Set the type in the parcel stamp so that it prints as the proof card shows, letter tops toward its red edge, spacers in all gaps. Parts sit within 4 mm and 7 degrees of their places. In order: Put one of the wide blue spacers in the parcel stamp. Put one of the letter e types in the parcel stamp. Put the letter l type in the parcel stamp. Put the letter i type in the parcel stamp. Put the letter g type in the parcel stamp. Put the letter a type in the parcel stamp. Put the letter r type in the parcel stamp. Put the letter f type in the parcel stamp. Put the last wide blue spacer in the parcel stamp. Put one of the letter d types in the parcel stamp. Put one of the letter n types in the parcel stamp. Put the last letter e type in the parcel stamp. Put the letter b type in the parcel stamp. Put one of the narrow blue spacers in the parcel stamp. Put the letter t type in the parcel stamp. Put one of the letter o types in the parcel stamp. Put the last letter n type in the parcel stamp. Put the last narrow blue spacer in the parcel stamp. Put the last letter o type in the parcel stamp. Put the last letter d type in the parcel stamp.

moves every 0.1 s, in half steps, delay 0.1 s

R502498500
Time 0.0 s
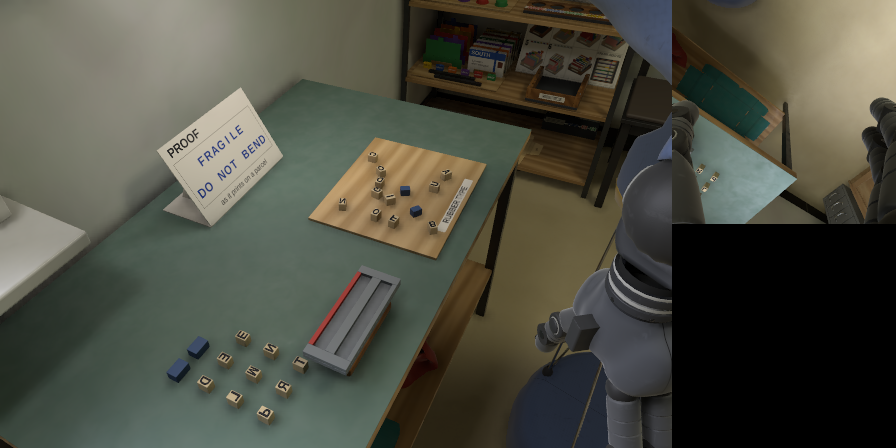C542 R558630319500600501514501401152t500408677i515590678m485590678e542517425

R503500507500498500500
R501502518500496500500
R499504536500494500500
R495508556500492500500
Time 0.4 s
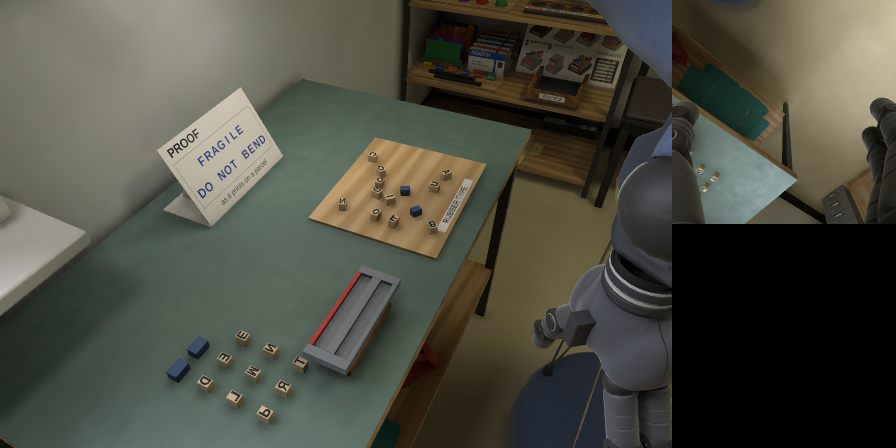C542 R558631322501600501516501401152t500408677i515590678m485590678e541517427

R493512580500490500500
R493516600500488500500e469498588
R492518615500488500500e469498600
R492518619502488500500e470502604
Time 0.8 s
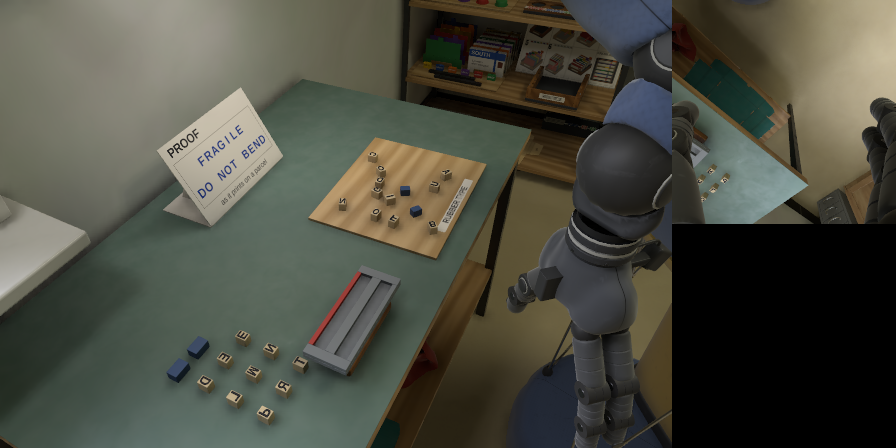C542 R556635343500600500525500403152t500408677i515590678m485590678e534517447

R491520620502488500500e471508609
R491522620502486500500e477508610
R491522620502486498500e483508613
R491520620502488498500e486510613
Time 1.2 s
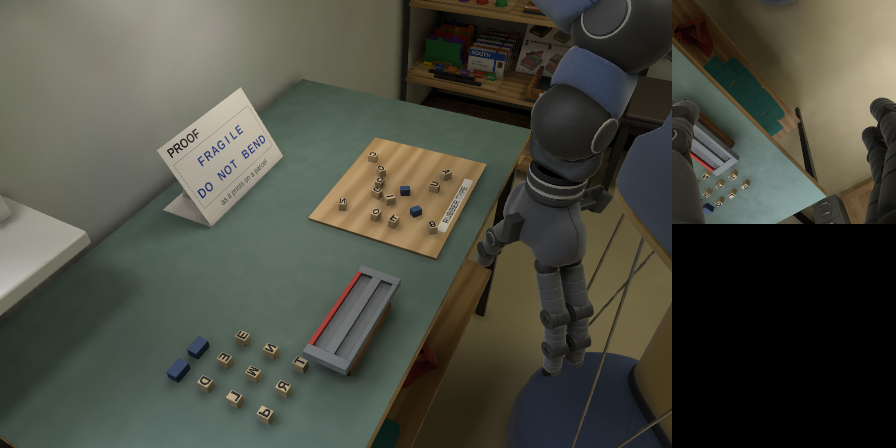C542 R553639369500600500535500406152t500408677i515590678m485590678e529518471

R491520620502488500500e492512615
R492520619502488500500e497514613
R491520620502488500500e502518618
R490520618502488500500e508520620
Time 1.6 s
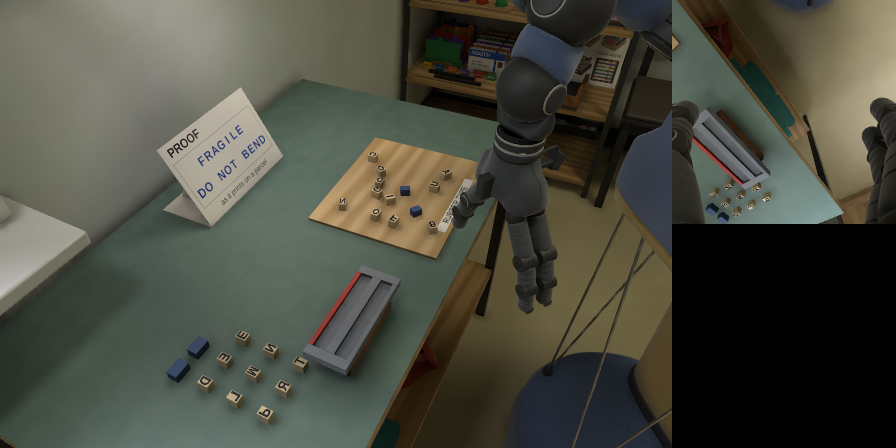C542 R552644392500600499542500409152t500408677i515590678m485590678e528520490

R491522620502486500500e513522623
R492520619502486498500e519526624
R489520620502488500500e527528627
R489520620502488500500e532534628
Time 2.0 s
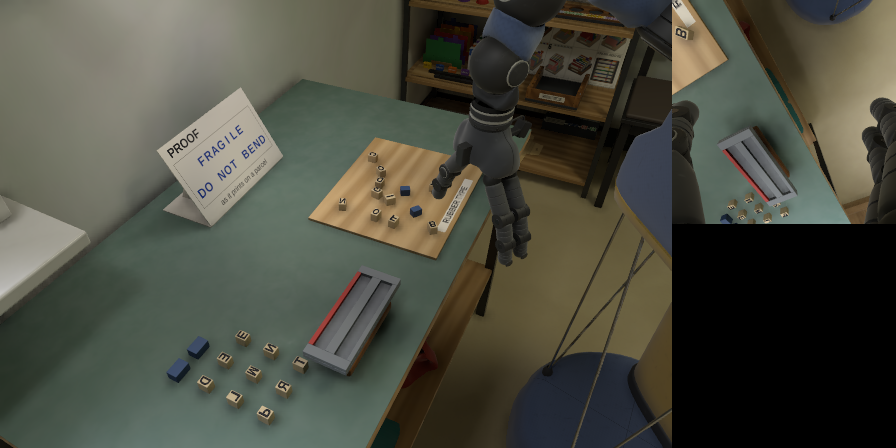C542 R549649418500600499551499414152t500408677i515590678m485590678e531524516

R492520619502488500500e539536628
R492520619502488500500e547542629
R492520619504488501500e553546626
R489520620504488501500e563550626
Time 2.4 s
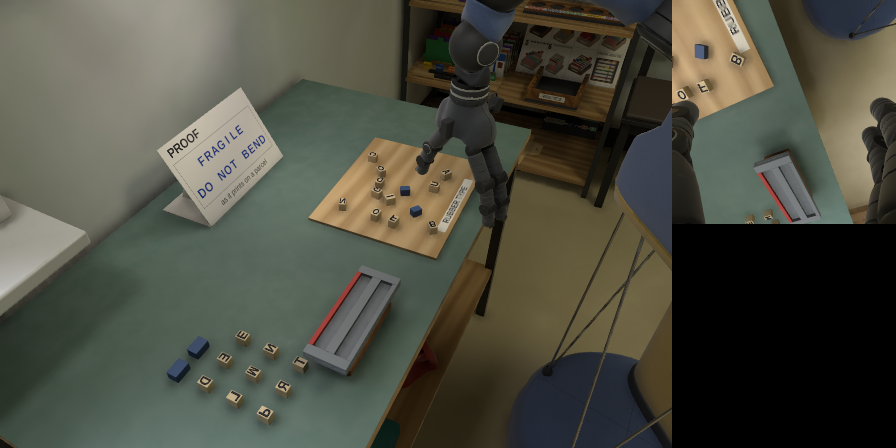C542 R547654448500600499560499420152t500408677i515590678m485590678e543535551

R489520620502488500500e574554626
R489520620502488500500e583550622
R491520620504488503500e588552615
R489520620504488503500e593564609
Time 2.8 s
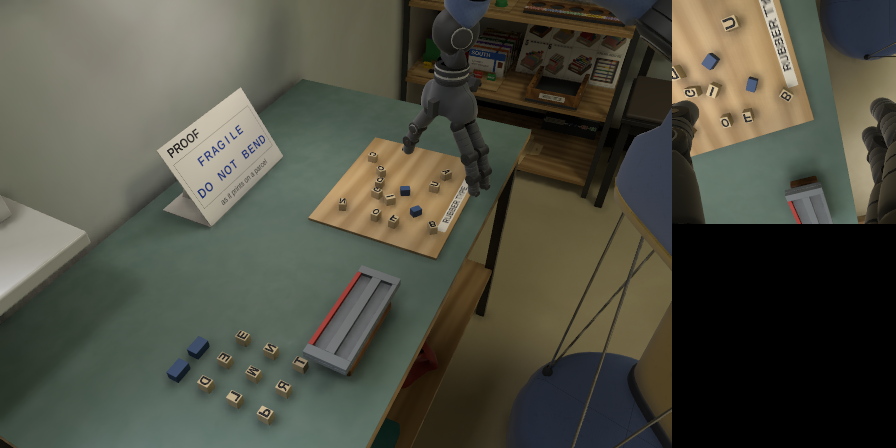C542 R545658471501600499566499425152t500408677i515590678m485590678e556543571

R490518618504488501500e596572606
R489520620502488500500e602580597
R489518610504488501500e594574583
R492514594504490503500e582560561
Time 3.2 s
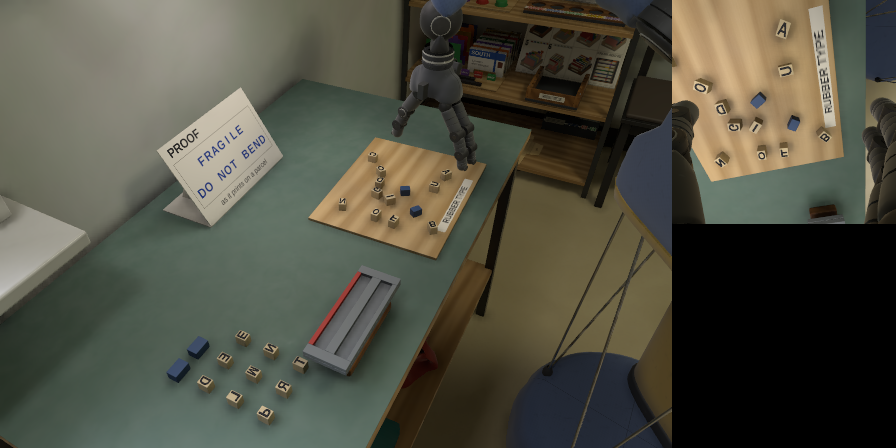C542 R542663496501600498573498431152t500408677i515590678m485590678e577558594

R493512580504490503500e573540544
R491510570504490501500e564520537
R492510564504492501500e556514527
R495504548504494501500e543508520
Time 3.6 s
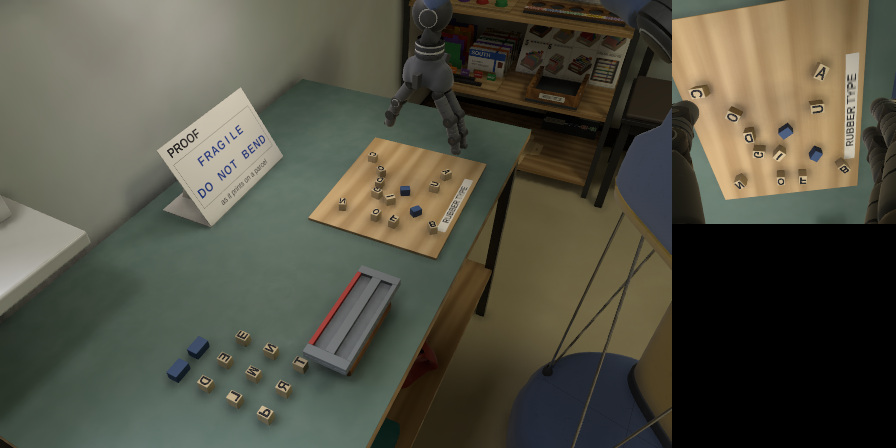C542 R541666513501600499578499438152t500408677i515590678m485590678e593567605

R498502532502494500500e530506512
Re517502507
R499496504
hold
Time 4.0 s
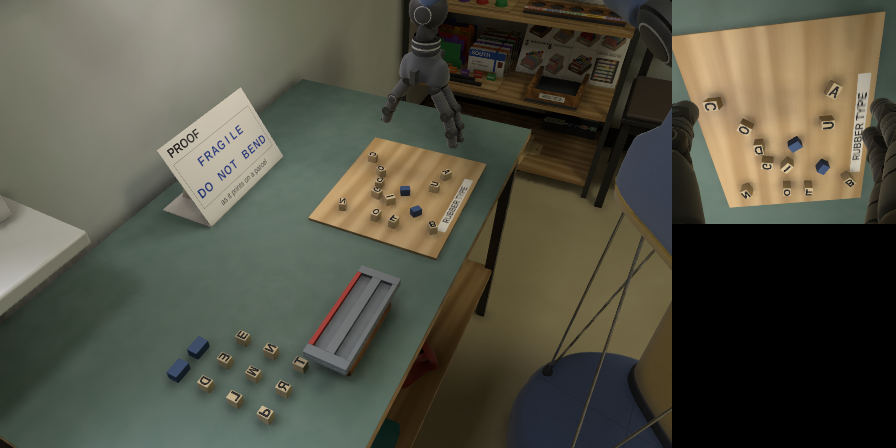C542 R540667519501600499580499440152t500408677i515590678m485590678e600568608

hold
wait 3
R503494496
hold
hold
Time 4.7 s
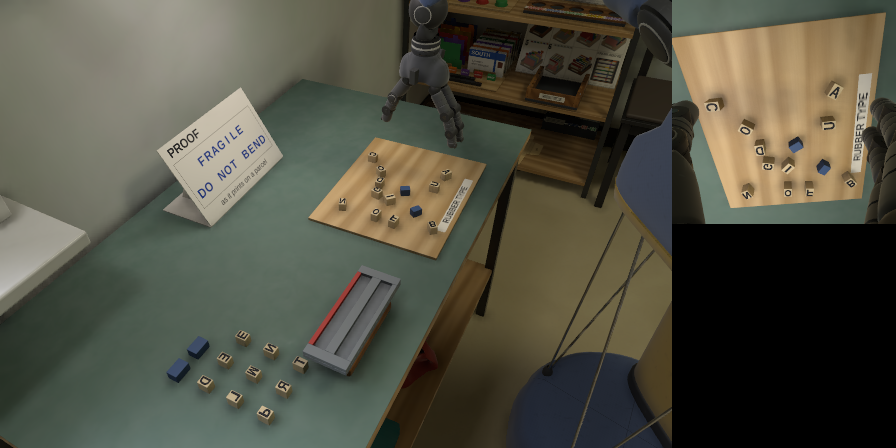C542 R540667520500600500580499440152t500408677i515590678m485590678e600567607

hold
hold
R502498498e506502503
Re504496503
Re501492504
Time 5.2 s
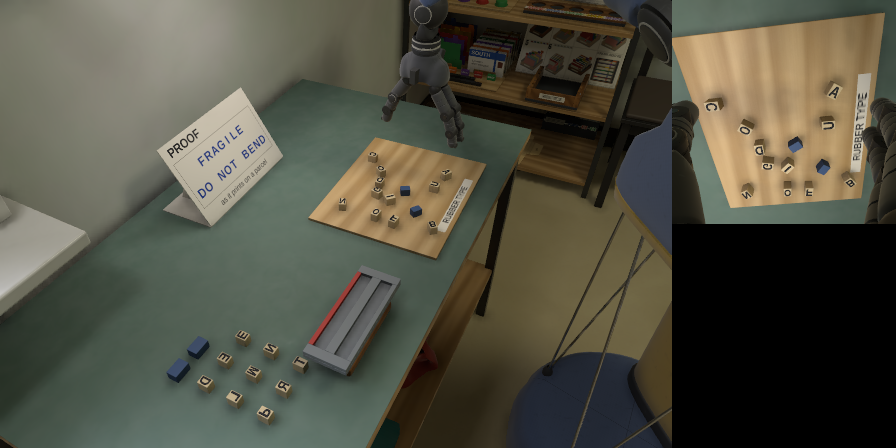C542 R540667520501600500580499440152t500408677i515590678m485590678e600566607

Re499490504
Re499486504
R502500498e501482504
Re499480504
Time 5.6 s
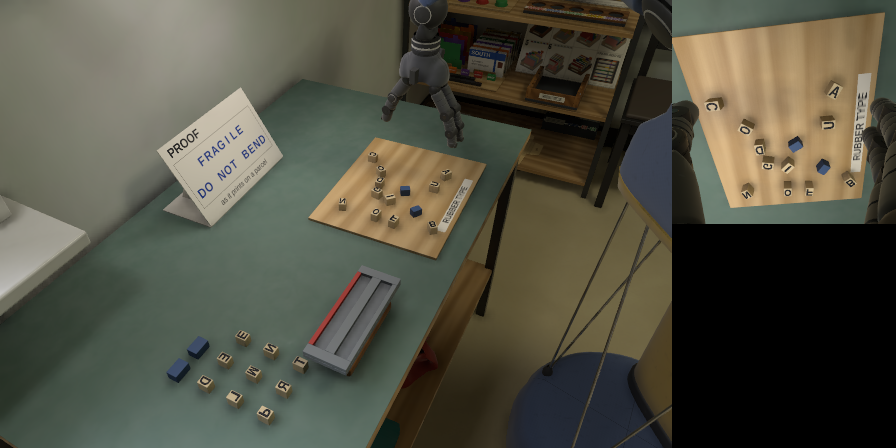C542 R540667519501600500580499440152t500408677i515590678m485590678e598562607

Re499478504
R502496498e500476502
Re500480502
R502496498e501484504
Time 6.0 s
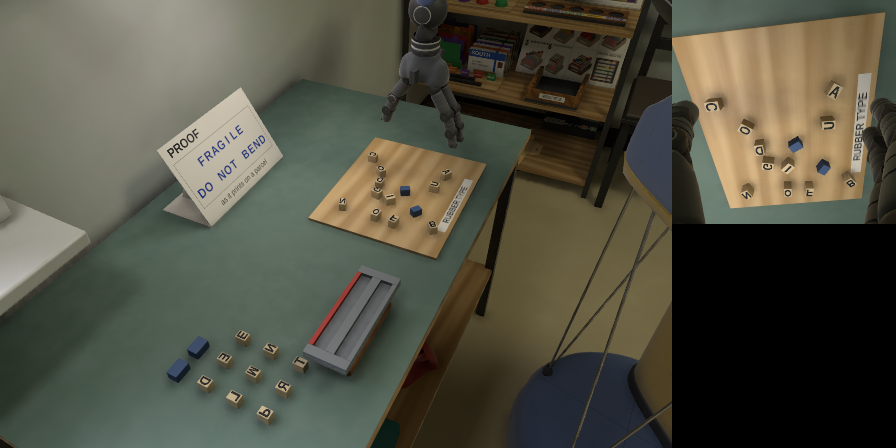C542 R540667519501600500580499440152t500408677i515590678m485590678e596555607

R502494498500500502500e502484502
R502496498e502488502
Re504496503
hold
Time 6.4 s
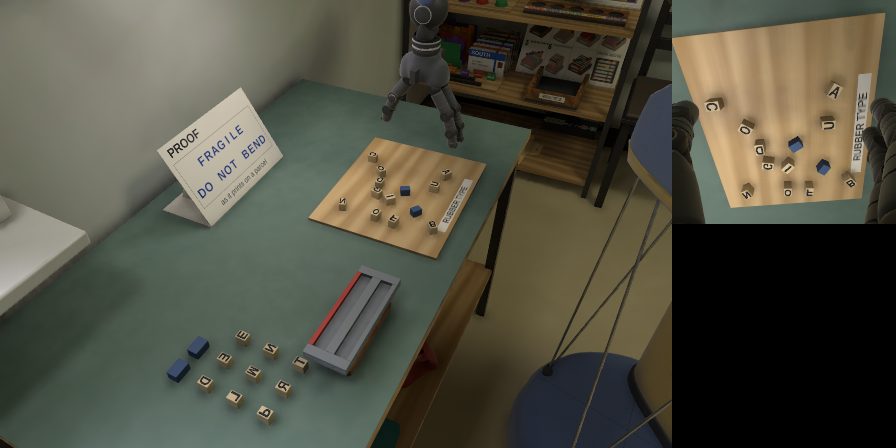C542 R540667519500600500580500440152t500408677i515590678m485590678e595550606

hold
hold
hold
R497492493500492500500t500507500i500493500m500493500
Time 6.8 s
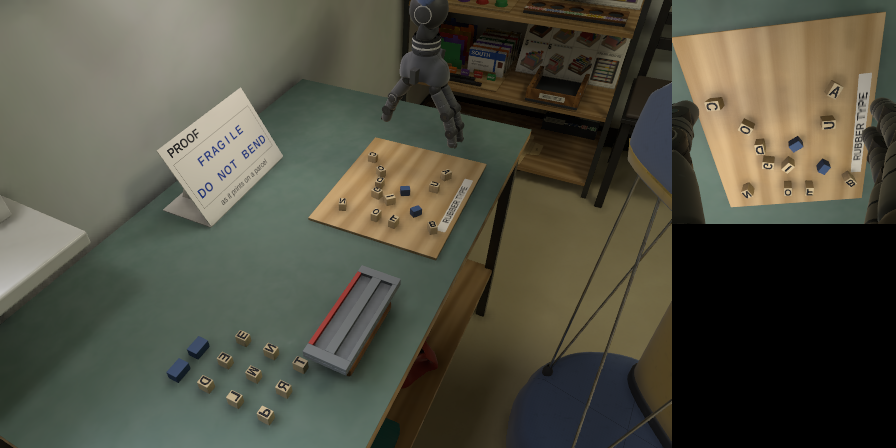C542 R540667519500600500580500440152t500408677i515590678m485590678e595549606

R492490486500484500500t500512500i500488500m500488500e487502493
R484490477502480500500t500511500i500489500m500489500e473504491
R479494472500476500500t500509499i500490499m500490499e468504486
R472496464500470500500t500507500i500489500m500489500e459500480
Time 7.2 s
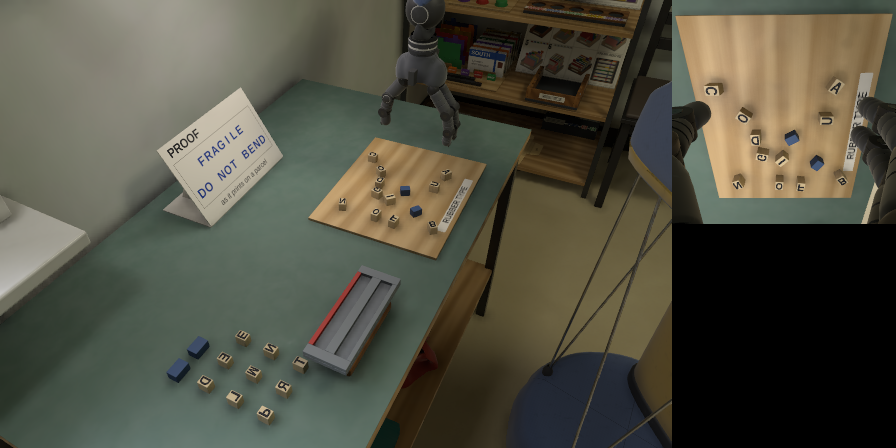C542 R537666515500600500588500452132t500422677i515576678m485576678e588548603

R468494455500466500500t500506500i500489500m500489500
R460494445500462500500t500506500i500488500m500488500
R451494438500460500500t500507500i500489500m500489500e431488458
R448496433500458500500t500507500i500489500m500489500e426492451
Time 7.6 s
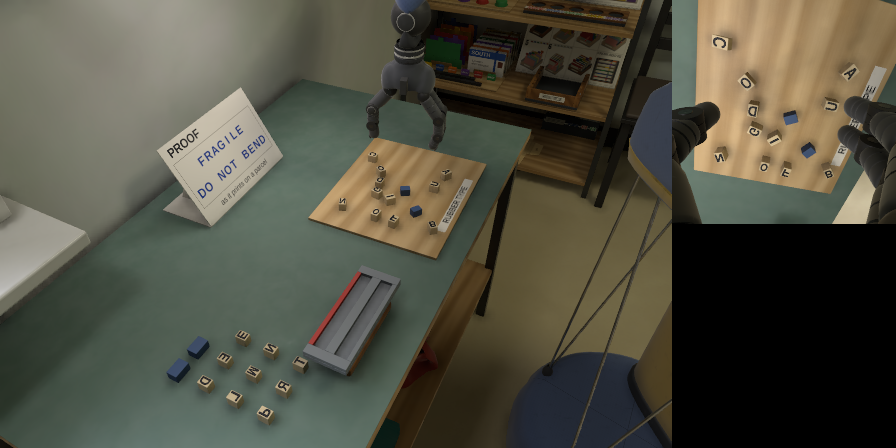C542 R528665504501600501598499478109t500430677i515561678m485561678e573543594

R446498433500460500500t500508500i500488500m500488500
R444496430500458502500t500509500i500488500m500488500
R446496429498458502500t500509500i500488500m500488500
R446496431498458502500t500509500i500488500m500488500
